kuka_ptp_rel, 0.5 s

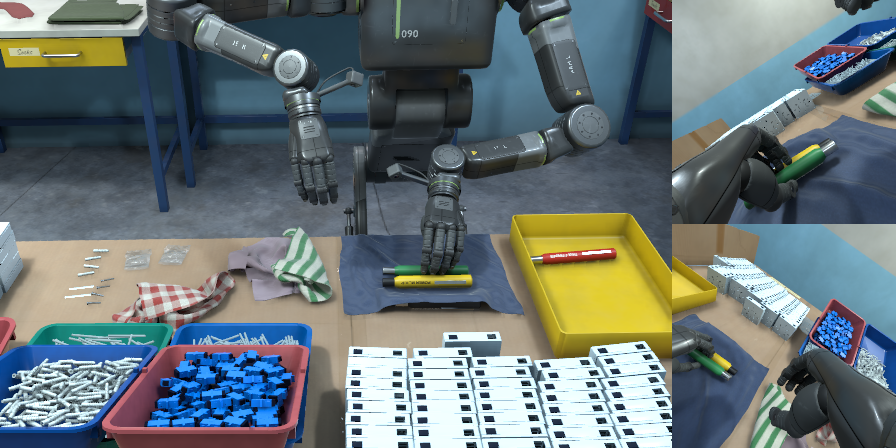R joints 96 67 -109 126 47 -51 73, 443 -222 172, 4 14 -99, 99 9 5, 30, tips 15 24 124, 21 69 125, 4 69 125, -13 70 121, -28 72 109. L joints 39 18 -82 97 -28 -66 92, 482 -40 29, 49 -18 -85, -86 6 -51, 20, tips 15 -28 124, 21 -63 125, 4 -62 125, -13 -61 122, -28 -59 109. Torso joints 297. Base. Camera 1562 -225 808, -85 1 -53, 2 100 -1

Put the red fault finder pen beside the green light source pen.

L: PTP_REL {A1 -0.15, A2 0.05, A3 -0.01, A4 0.15, A5 -0.15, A6 -0.09, A7 0.00}
L: GRIP(25.2)
L: SET_thumb({thumb_x 0.0, thumb_y 1.5, thumb_z -0.4})
L: SET_index({index_x 0.0, index_y -3.9, index_z 0.0})
L: SET_middle({middle_x 0.0, middle_y -3.8, middle_z -0.1})
L: SET_ring({ring_x 0.0, ring_y -6.8, ring_z -0.1})
L: SET_little({little_x 0.0, little_y -8.1, little_z 0.0})
